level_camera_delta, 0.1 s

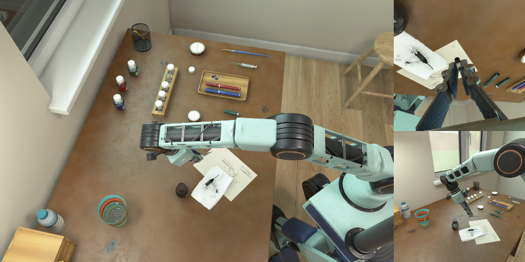R 8 979 481, 42 88 24, -49 0 87, 9. Camera 1054, 1 86 51, 100 -1 0

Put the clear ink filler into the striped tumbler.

R483469487497500506497
